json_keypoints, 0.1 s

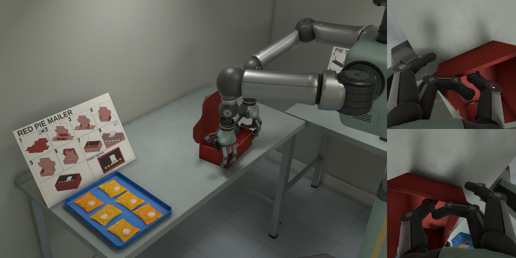R 532 -99 62, -2 0 -100, -93 -36 1, 0, tips 0 -35 145, 23 34 147, 0 -22 103, -23 31 147. L 536 115 47, 6 0 -100, 88 -48 5, 0, tips 0 32 146, 23 -38 146, 0 21 89, -23 -32 147. Base. Camera -124 1383 1051, 46 -72 -52, -84 -55 2
{"right": {"points": [534.5, -99.1, 181.7, 541.8, -94.9, 61.6, 523.2, -102.1, 61.9], "thumb": [0.0, -34.7, 144.9], "index": [23.0, 34.1, 147.0], "middle": [0.0, -21.7, 103.0], "ring": [-23.0, 30.6, 146.7]}, "left": {"points": [528.5, 114.9, 166.4, 544.4, 109.8, 47.2, 526.9, 119.4, 46.1], "thumb": [0.0, 32.5, 145.6], "index": [23.0, -38.0, 146.1], "middle": [0.0, 21.1, 89.1], "ring": [-23.0, -32.5, 147.3]}, "base": [0.0, 0.0, 0.000]}

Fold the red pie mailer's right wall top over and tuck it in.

{"right": {"points": [536.3, -104.4, 179.7, 543.9, -101.8, 59.5, 525.0, -108.7, 59.9], "thumb": [0.0, -31.8, 144.9], "index": [23.0, 37.8, 146.3], "middle": [0.0, -21.6, 103.3], "ring": [-23.0, 30.2, 146.4]}, "left": {"points": [527.7, 117.1, 156.1, 543.1, 112.4, 36.7, 525.1, 122.2, 35.8], "thumb": [0.0, 32.1, 145.4], "index": [23.0, -38.1, 146.1], "middle": [0.0, 16.9, 99.4], "ring": [-23.0, -31.2, 147.1]}, "base": [0.0, -0.1, 0.000]}
